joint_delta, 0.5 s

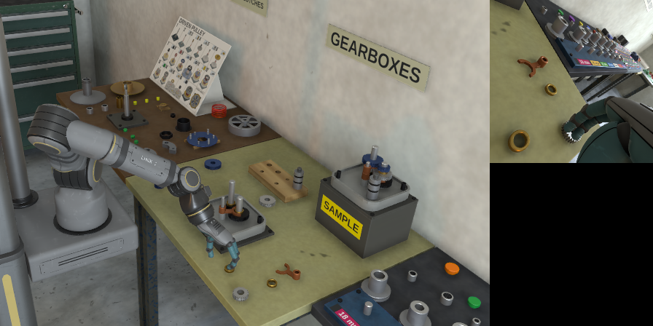R joints 129 40 84 133 -98 42 87, 294 -325 61, 2 0 -100, 40 -92 0, 47, tips 12 10 104, 20 69 105, 6 69 105. Torso joints 538. Base. Camera -259 -1198 947, 49 71 -51, 84 -54 6

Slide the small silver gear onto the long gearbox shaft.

R405607373328507461307499t500500500i500500500m500500500 B500500500
